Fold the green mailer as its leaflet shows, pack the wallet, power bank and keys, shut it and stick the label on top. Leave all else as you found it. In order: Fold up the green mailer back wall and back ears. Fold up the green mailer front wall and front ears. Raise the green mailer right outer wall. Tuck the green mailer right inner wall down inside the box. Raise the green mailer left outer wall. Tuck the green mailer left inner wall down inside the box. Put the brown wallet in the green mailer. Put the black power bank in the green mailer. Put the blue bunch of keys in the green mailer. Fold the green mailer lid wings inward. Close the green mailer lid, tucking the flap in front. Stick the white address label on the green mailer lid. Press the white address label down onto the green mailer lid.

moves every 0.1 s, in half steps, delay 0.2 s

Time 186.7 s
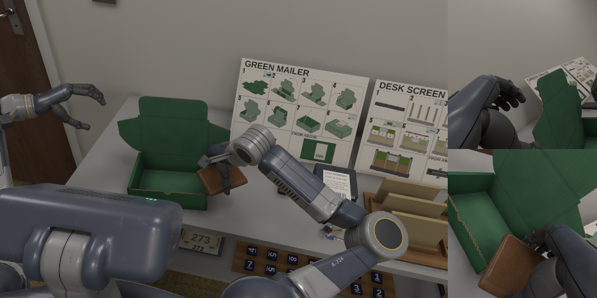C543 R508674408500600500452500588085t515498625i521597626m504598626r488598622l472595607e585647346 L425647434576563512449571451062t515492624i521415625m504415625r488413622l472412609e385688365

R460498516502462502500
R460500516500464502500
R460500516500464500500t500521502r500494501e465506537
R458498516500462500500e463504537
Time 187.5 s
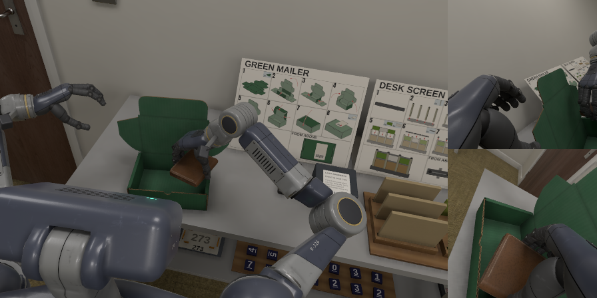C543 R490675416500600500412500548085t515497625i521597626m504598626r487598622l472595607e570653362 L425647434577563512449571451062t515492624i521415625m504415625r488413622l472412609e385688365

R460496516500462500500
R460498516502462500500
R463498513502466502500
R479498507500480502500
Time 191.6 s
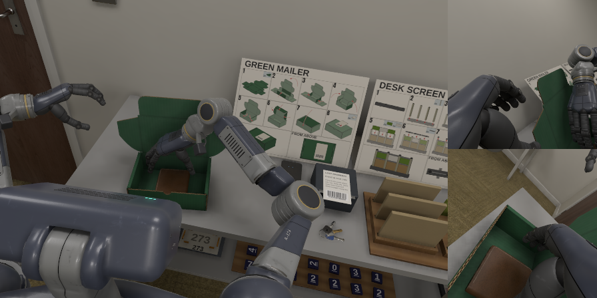C543 R478681422500600501400500505096t515489623i521605624m504606625r487606622l472604602e556656371 L424647434577563512449571451062t515492624i521415625m504415625r488413622l472412609e385688365

R604496481510504501500t500502501i500497501m500498500r500498500l500498501e574510451
R604500481510506499500e567516448
R602500482510506497500t500502501i500498501m500498500r500498500e559518447
R603500488510504499500m500498500e551516448
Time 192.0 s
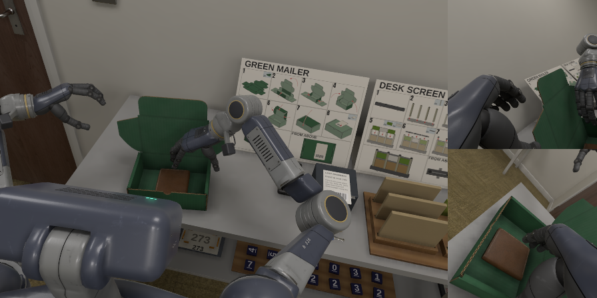C543 R496677419500600508400500508096t515489623i521604625m504604625r487604622l472602604e568657363 L425647434577563512449571451062t515492624i521415625m504415625r488413622l472412609e385688365

R605500498510504499500t500503501i500497501m500499500r500498500l499501500e545512449
R604504506510506499500t500510502i500494501m500498500e535510459
R600504520510506499500t500503501i500499500r500498500e524502470
R597504533508504497500t500511502i500496501m500496500
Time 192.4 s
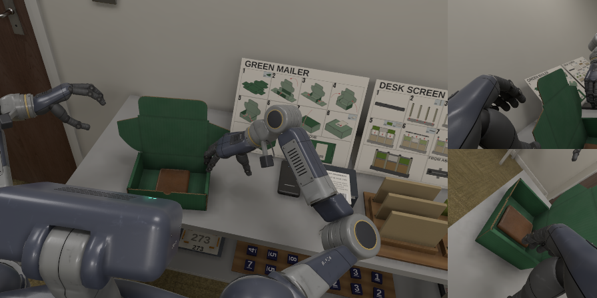C543 R522677418502599516401500512095t515492624i521601626m504602625r487602622l472600605e582661349 L425647434577563512449571451062t515492624i521415625m504415625r488413622l472412609e385688365

R594504539508504497500t500498500i500501500m500499501r500498500l500499501
R593504542510504499500t500508501i500495501m500497500
R591506544510504499500t500494498i500503499m500499500r500498500l500498501
R591506544510504497500t500503500i500499500m500497500e495482509
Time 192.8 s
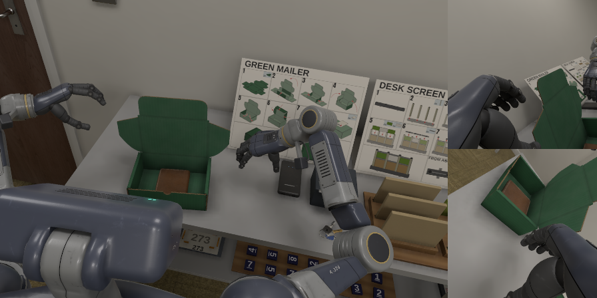C543 R540678424503598522401500515083t515500626i521597627m504599625r487600622l472600605e584661347 L425647434577563512449571451062t515492624i521415625m504415625r488413622l472412609e385688365

R582506541510504497500t500495498i500501499r500498500
R569504533508504499500t500503500i500499500m500498500
R545500522504504499500t500512501i500494501m500496500
R519500507502502498500t500498500i500500499m500501500
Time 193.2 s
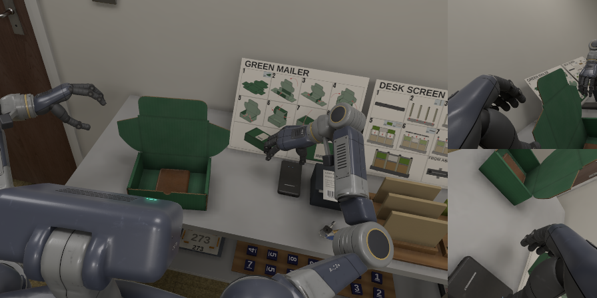C543 R562680436505596529402499519083t515499625i521597626m504597626r487598622l472598606e583658349 L425647434576563512449571451062t515492624i521415625m504415625r488413622l472412609e385688365

R502498500i500501499m500501500
hold
hold
hold
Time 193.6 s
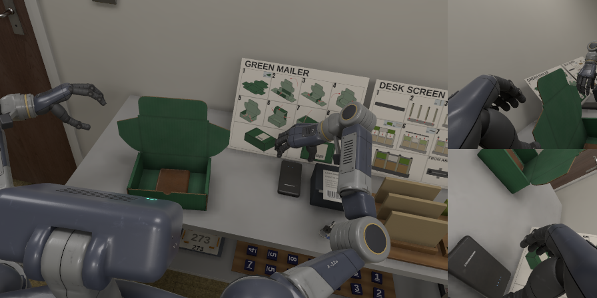C543 R566680438506595530402500520081t515500626i521595626m504596626r487597622l472598606e582657350 L425647434577563512449571451062t515492624i521415625m504415625r488413622l472412609e385688365

Rt500499499
R498498498
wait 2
R497498496
hold
R500504498
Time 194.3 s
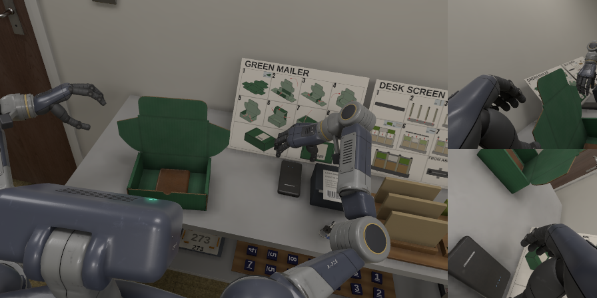C543 R566680438506595530402500520085t515496624i521597625m504597625r487597622l472598606e582657350 L425647434577563512449571451062t515492624i521415625m504415625r488413622l472412609e385688365

R500528498
R501556496
R501572494e504540487
R501574496e502540484
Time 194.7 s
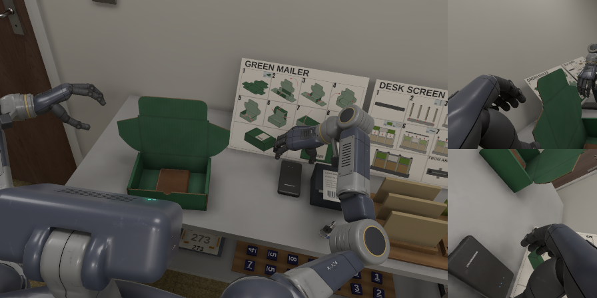C543 R566686438506595530402500520086t515496624i521597625m504597625r487597622l472598606e582661349 L425647434577563512449571451062t515492624i521415625m504415625r488413622l472412609e385688365

R499562496e499534492
R500548498e495528495
R500524498e496514499
hold
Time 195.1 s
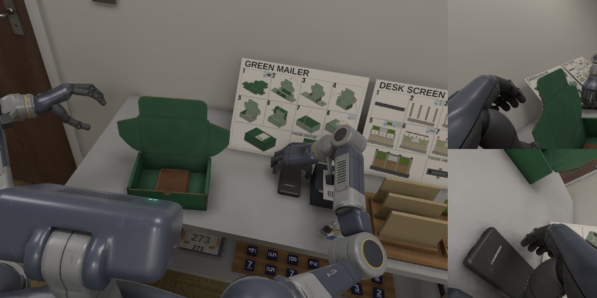C543 R566699437506595530402500520086t515496624i521597625m504597625r487597622l472598606e583667347 L425647434576563512449571451062t515492624i521415625m504415625r488413622l472412609e385688365

hold
R498498498t500506500i500496500m500496500r500496500l500496502
Rt500514500i500488500m500488500r500488500l500489503
Ri500488500r500488500l500489503
Rt500511500i500488500m500488500r500488500l500492501
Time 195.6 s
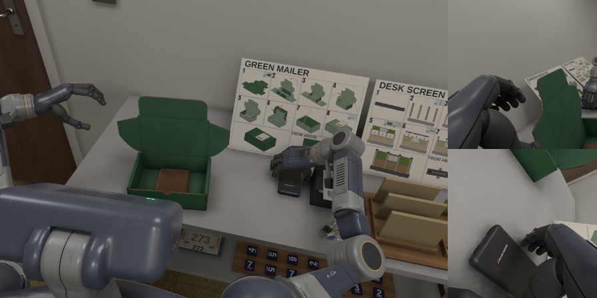C543 R566701437506595530402500520084t515498624i521596625m504596625r487597622l472597606e583669346 L425647434577563512449571451062t515492624i521415625m504415625r488413622l472412609e385688365

R500498498t500503500i500501500m500502499r500497500l500499500
Rt500515499i499495500m500500499
Rt501527497i499489500m500497499
Rt502531495i499484499m500493499
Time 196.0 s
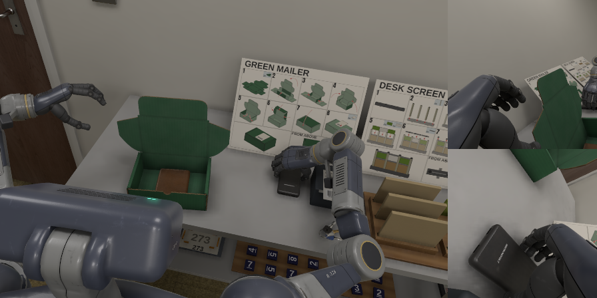C543 R566701437506595530402500520065t515507624i521587625m504587625r487583622l472586609e583669346 L425647434577563512449571451062t515492624i521415625m504415625r488413622l472412609e385688365

Rt502528496i500483499m500492499
Rt502530495i500478498m500487499r500496500l500496500
hold
Rt503530494
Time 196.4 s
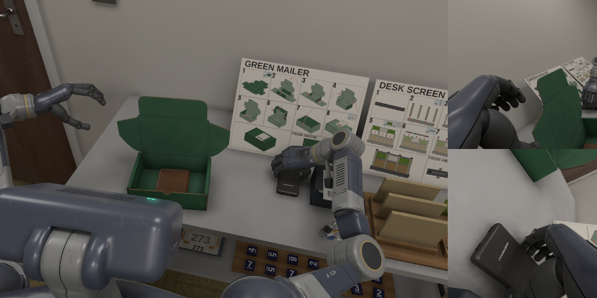C543 R566701437506595530402500520062t515511624i521588625m504588625r487584622l472587609e583669346 L425647434577563512449571451062t515492624i521415625m504415625r488413622l472412609e385688365

hold
hold
hold
hold
R502500498
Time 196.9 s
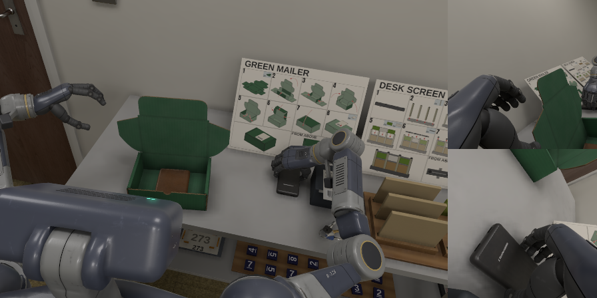C543 R566701437506595530402500520061t515511624i521587625m504587625r487581622l473583609e583669346 L425647434577563512449571451062t515492624i521415625m504415625r488413622l472412609e385688365

hold
Rt502531494r500496500
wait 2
R500476498
R500450498500502500500
R498420498502510500500
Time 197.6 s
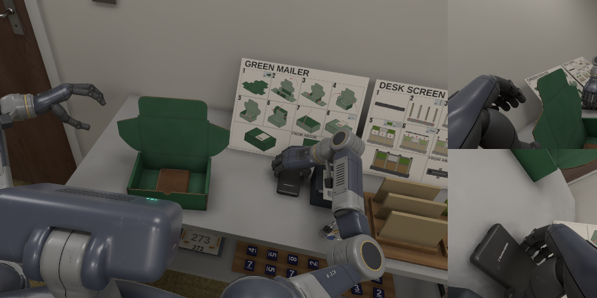C543 R566701437506595530402500520061t515511624i521587625m504586625r487581622l473583609e583669346 L425647434577563512449571451062t515492624i521415625m504415625r488413622l472412609e385688365

R493404495500518500500e510454497
R480404489500526502500e514458488
R461418483500532502500e515474480
R439448470500536500500e518488473
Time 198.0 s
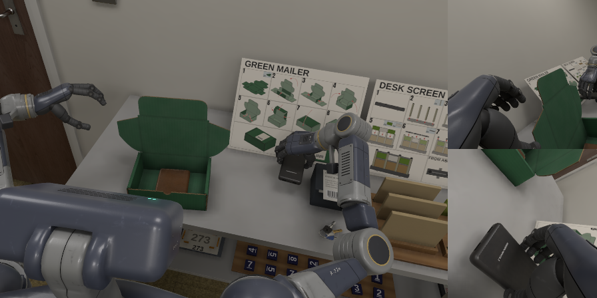C543 R566684437509595529404500529061t516510624i521587625m504586625r487580622l473583609e584662346 L425647434576563512449571451062t515492624i521415625m504415625r488413622l472412609e385688365

R422474460500536500500e518496471
R411490456500536500500e515500474
R405496453500536500500e508490487
R403496453500536502500e505482493
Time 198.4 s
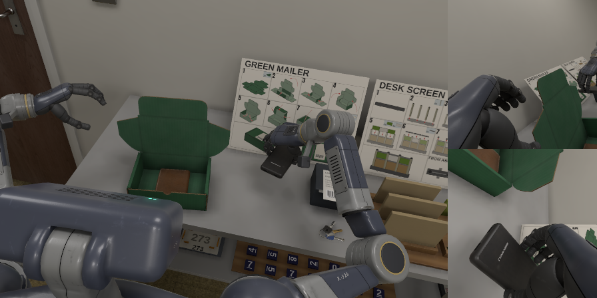C543 R552675430517595526415500553061t516510625i521587625m504586625r487580622l473583609e588658340 L425647434577563512449571451062t515492624i521415625m504415625r488413622l472412609e385688365

R405496455500536502500
R406496461500536502500
R405500469498536502500
R404498481498536502500e456452563
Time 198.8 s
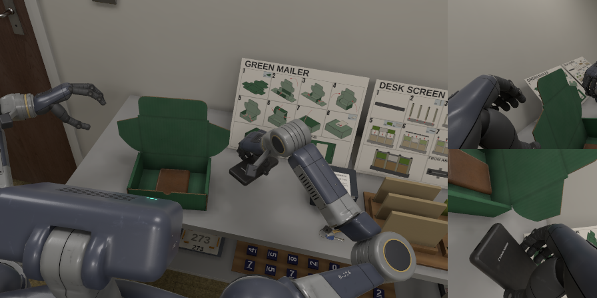C543 R532674420523595521433500574061t516510625i521587625m504586625r487580622l473583609e589654339 L425647434577563512449571451062t515492624i521415625m504415625r488413622l472412609e385688365

R406498491500538500500t500532493e441448573
R407496501500538500500e426454579
R408496507500536502500e412462579
R410498508500536502500e403464572
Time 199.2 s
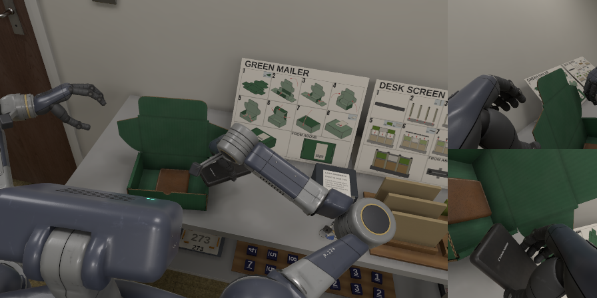C543 R512675417528595514456500590061t516510624i521587625m504586625r487580622l473583609e581645351 L425647434576563512449571451062t515492624i521415625m504415625r488413622l472412609e385688365

R410498508500536500500
R411496510500536500500
R411496510502536500500t500531494m501490498
R420498507502532500500
